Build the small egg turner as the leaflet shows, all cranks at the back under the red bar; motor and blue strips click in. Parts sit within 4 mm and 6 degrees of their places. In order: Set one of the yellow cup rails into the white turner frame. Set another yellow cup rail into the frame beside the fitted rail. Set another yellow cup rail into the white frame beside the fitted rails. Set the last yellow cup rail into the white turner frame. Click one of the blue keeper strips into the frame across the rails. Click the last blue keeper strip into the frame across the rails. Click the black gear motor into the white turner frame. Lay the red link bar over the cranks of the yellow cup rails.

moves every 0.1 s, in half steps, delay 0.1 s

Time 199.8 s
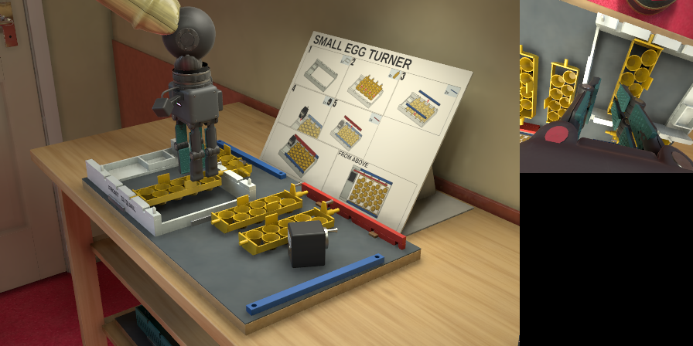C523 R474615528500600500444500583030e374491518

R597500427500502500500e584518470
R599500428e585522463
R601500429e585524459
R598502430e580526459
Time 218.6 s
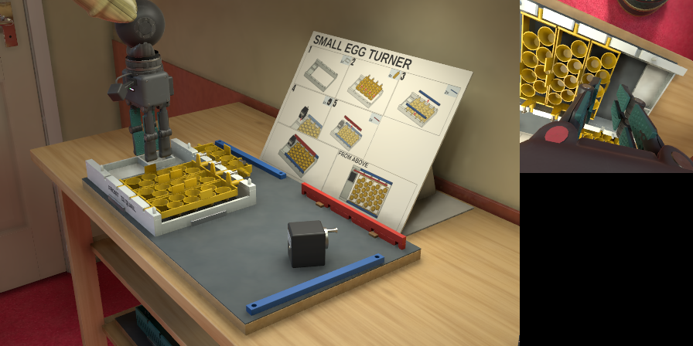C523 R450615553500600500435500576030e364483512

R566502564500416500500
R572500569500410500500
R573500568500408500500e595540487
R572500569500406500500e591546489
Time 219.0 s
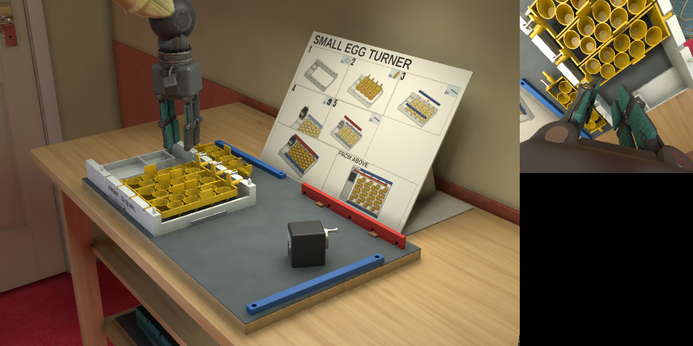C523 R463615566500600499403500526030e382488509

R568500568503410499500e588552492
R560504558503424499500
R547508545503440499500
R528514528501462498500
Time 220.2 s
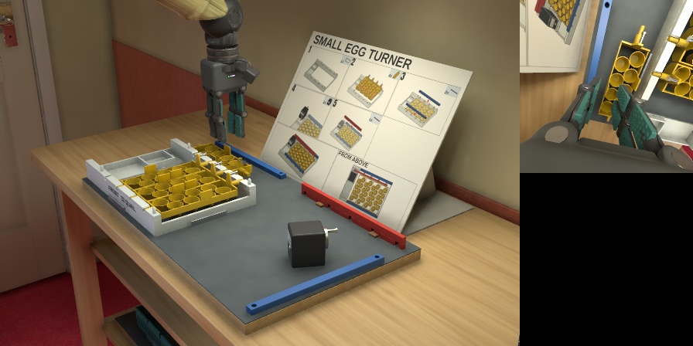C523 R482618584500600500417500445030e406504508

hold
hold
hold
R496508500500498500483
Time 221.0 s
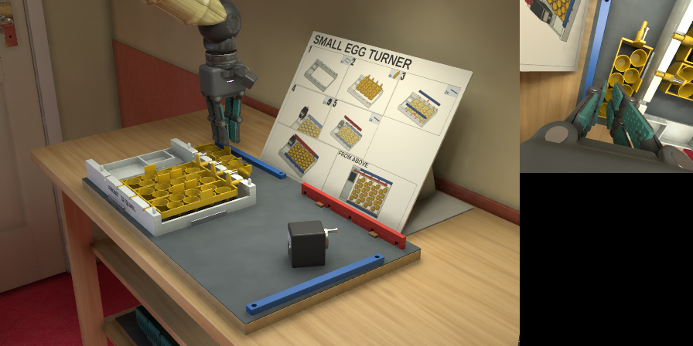C523 R481622584500600500417500444013e407505509

R500522500
R499512502
R497504501
R498500499
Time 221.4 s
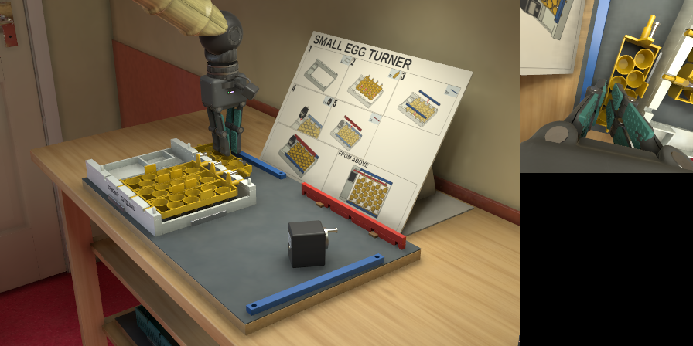C523 R482627584500600500417500444013e408508510

hold
R500500500500500500487
hold
hold
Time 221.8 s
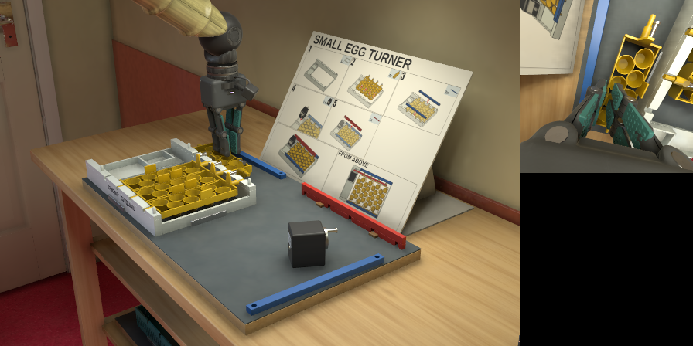C523 R482627584500600500417500444007e408508510

hold
hold
hold
hold
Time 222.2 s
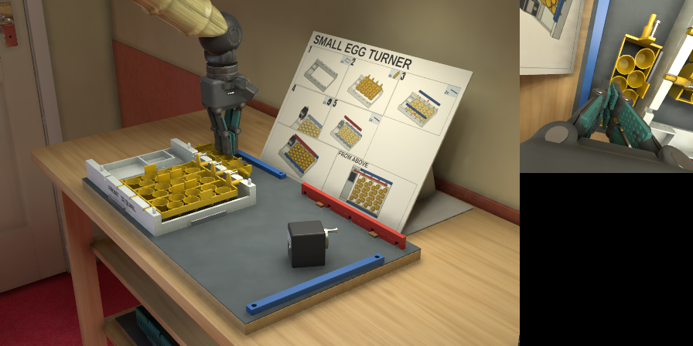C523 R482627584500600500417500444001e408508510

R500492500
R500482500
R498460499
R498440499
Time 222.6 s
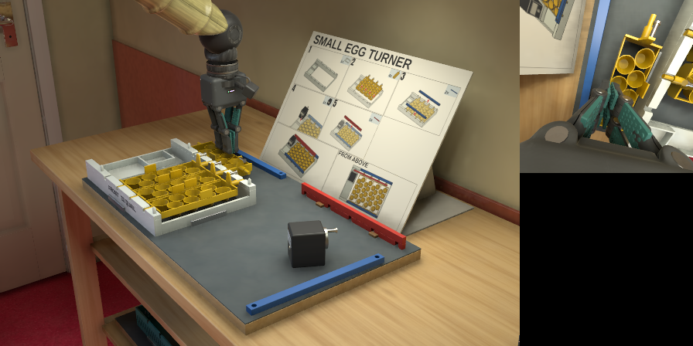C523 R482625584500600500417500444001e408507510

R494434499500496500500
R487440495499488502500
R470462484499470502500e484464474
R450482476500448500500
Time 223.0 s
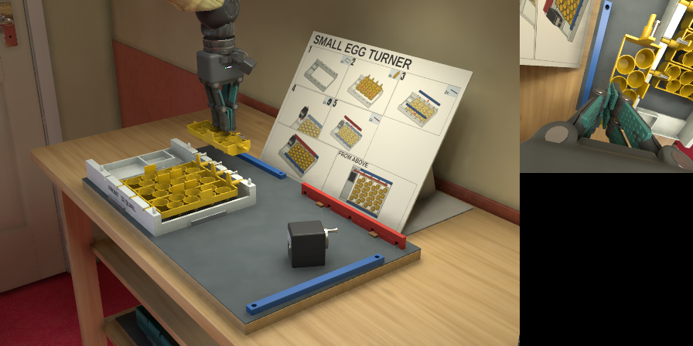C523 R480612583500600500419500441001e405501505

R427494466500428500500
R417496461499414502500
R411500458499408502500
R410500457499408502500
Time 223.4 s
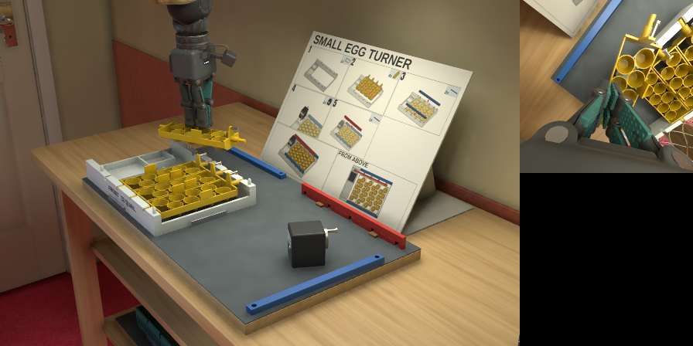C523 R466610576500600500459501409001e403490494

R410500457497408501500
R413500459497410501500e510474433
R426502465499422502500e512482443
R442506472499440502500
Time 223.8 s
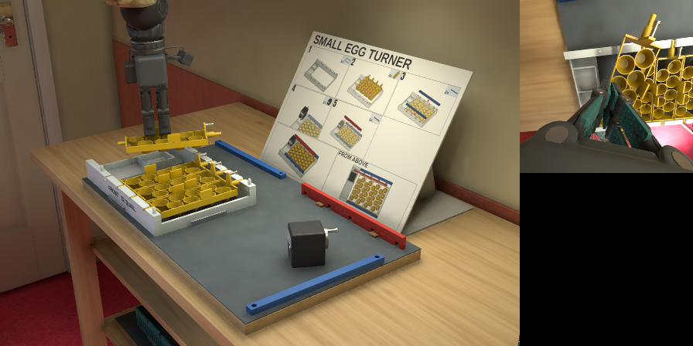C523 R447610567501600500527500404001e404482478

R465514481499464502500
R483516493499484502500
R494512499499494502500
hold
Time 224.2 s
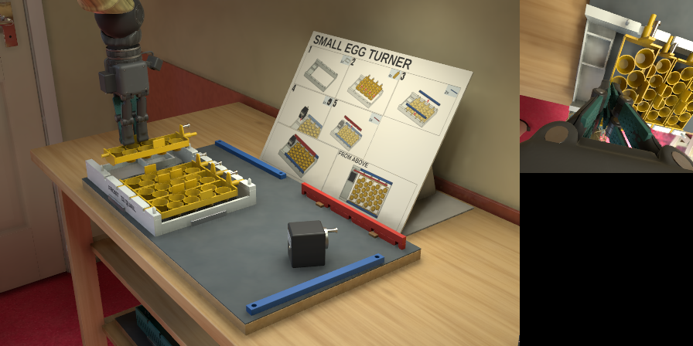C523 R438613563500600500556500417001e406481472

hold
hold
hold
hold
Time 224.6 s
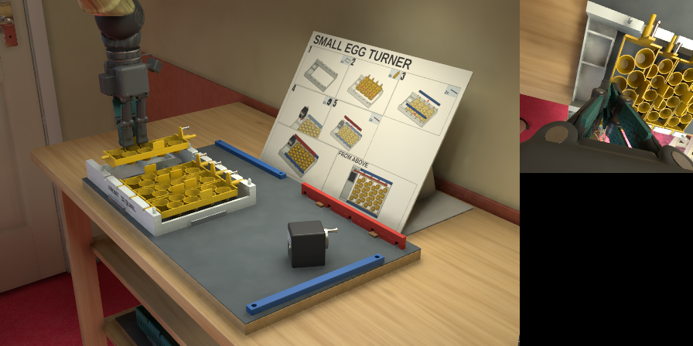C523 R438613563500600500556500417001e407482472

hold
hold
hold
hold
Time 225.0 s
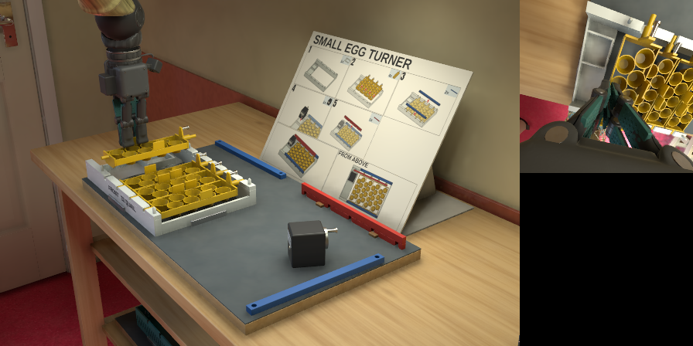C523 R438613563500600500556500417001e407482472

R501510498
R504520497
R504530497
R501532498
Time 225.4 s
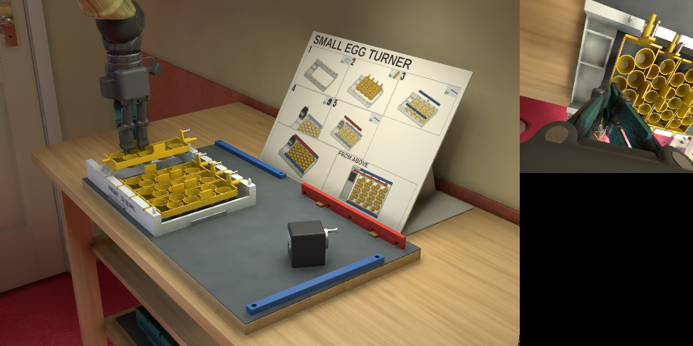C523 R438615562500600500556500417001e407483473

R499530497
R500524496
R502514496
R501506498
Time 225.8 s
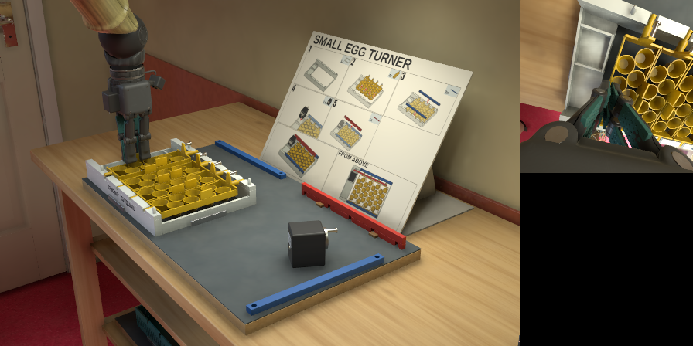C523 R439622562500600500556500417001e409485475

R500502500
hold
hold
hold
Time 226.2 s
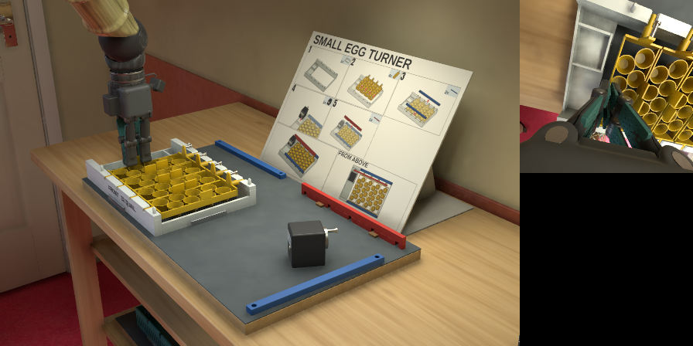C523 R439623562500600500556500417001e409485476

hold
R500500500500500500510
R500500500500500500506
hold
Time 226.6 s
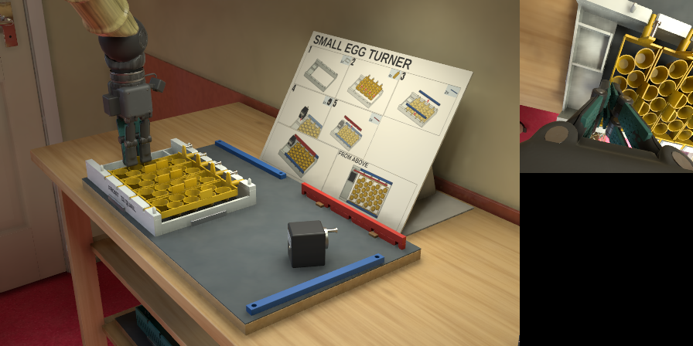C523 R439623562500600500556500417005e409485476

hold
hold
hold
hold
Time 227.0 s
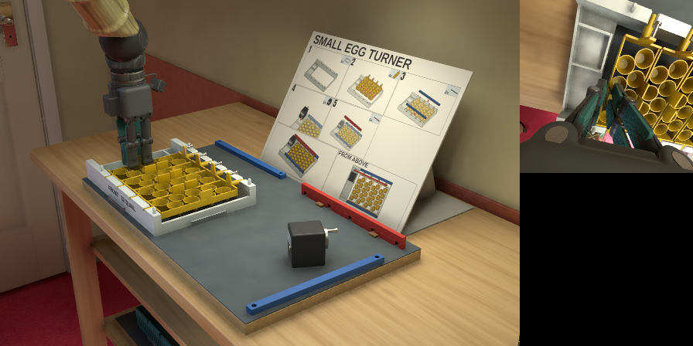C523 R439623562500600500556500417012e409485476

hold
hold
hold
hold
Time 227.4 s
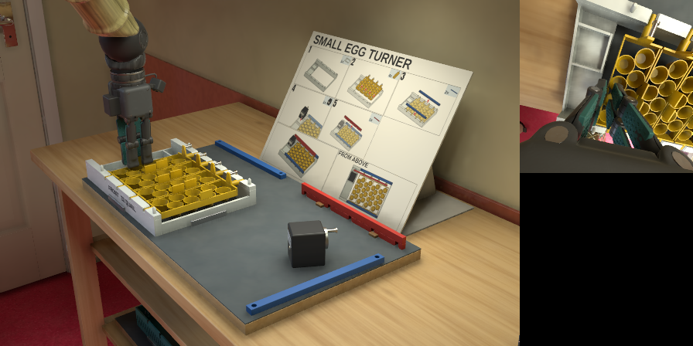C523 R439623562500600500556500417012e409485476

hold
hold
hold
hold
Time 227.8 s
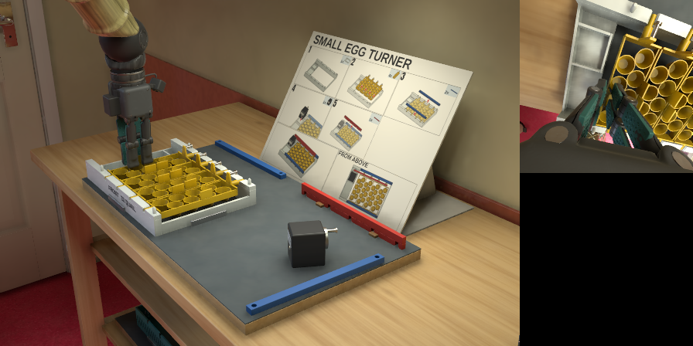C523 R439623562500600500556500417012e409485476

hold
hold
hold
hold
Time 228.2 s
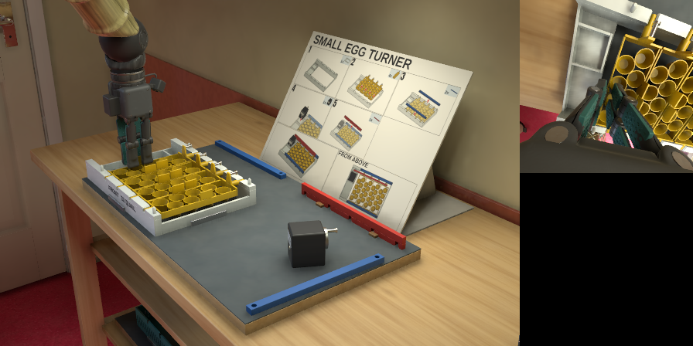C523 R439623562500600500556500417012e409485476

hold
hold
hold
hold
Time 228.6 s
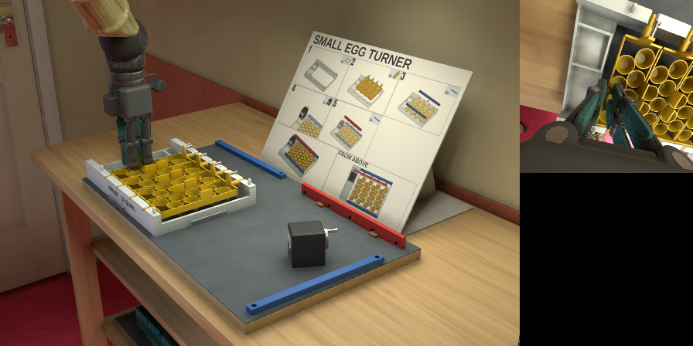C523 R439623562500600500556500417012e409485476

hold
hold
hold
hold
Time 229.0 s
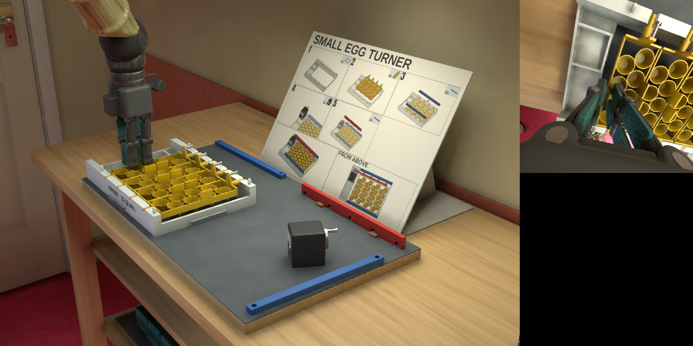C523 R439623562500600500556500417012e409485476

hold
hold
hold
hold
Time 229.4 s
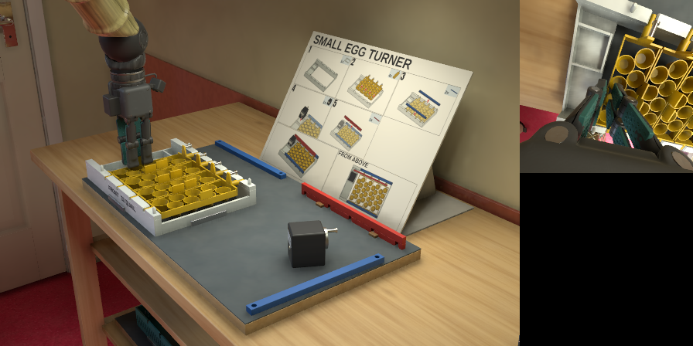C523 R439623562500600500556500417012e409485476

hold
hold
hold
hold
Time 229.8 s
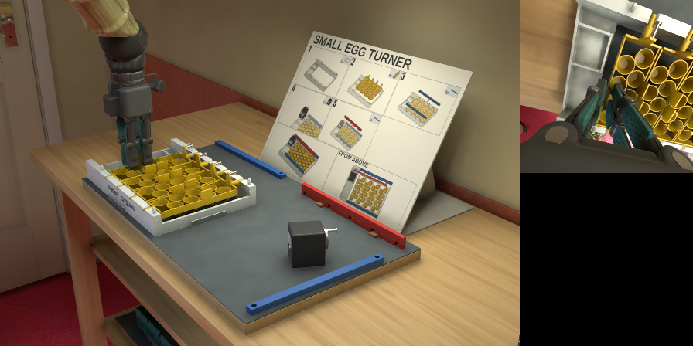C523 R439623562500600500556500417012e409485476

hold
hold
hold
hold
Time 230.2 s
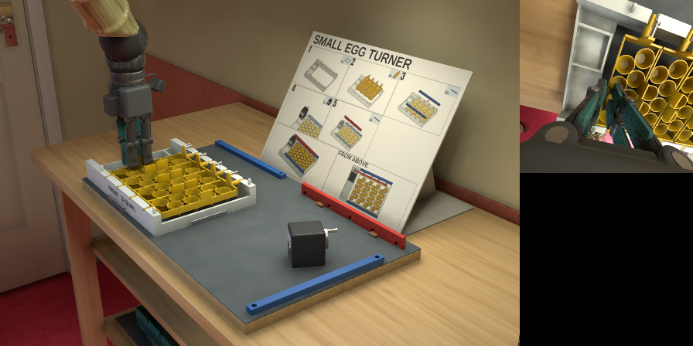C523 R439623562500600500556500417012e409485476

hold
hold
hold
hold
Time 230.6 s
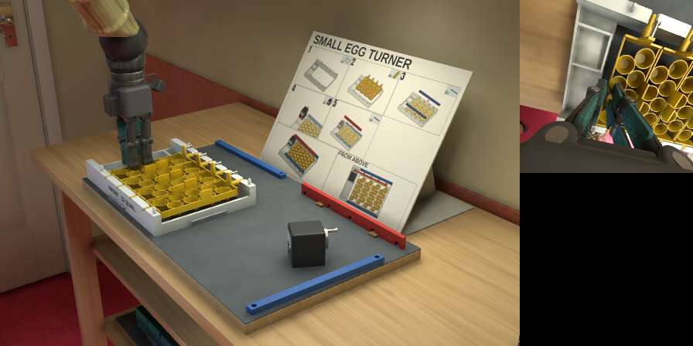C523 R439623562500600500556500417012e409485476

hold
hold
hold
hold
